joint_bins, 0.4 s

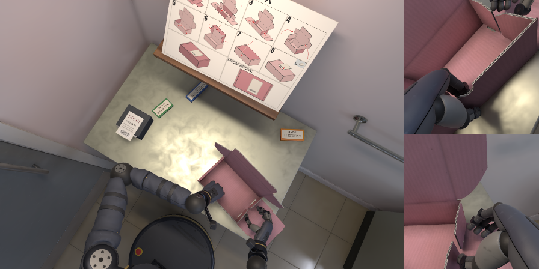R joints 16 39 -35 125 17 -61 90, 509 -111 47, 26 64 -72, 93 -38 0, 45, tips 16 17 124, 21 76 125, 4 76 125, -13 77 122, -28 79 109. L joints 53 35 -70 118 40 -85 54, 457 67 17, -14 5 -99, -93 34 15, 0, tips 15 -38 125, 21 -52 125, 4 -50 123, -13 -49 122, -28 -51 110. Torso joints 635. Base. Camera 434 114 1231, 17 13 -98, 63 -78 0

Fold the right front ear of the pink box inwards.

125 137 130 130 132 135 130 119 127 129 128 128 128 128 128 128 128 128 128 128 128 128 128 128 128 128 128 128 129 128 0 128 128 128 128 128 128 128 128 128 128 128 128 128 128 128 129 128 128 128
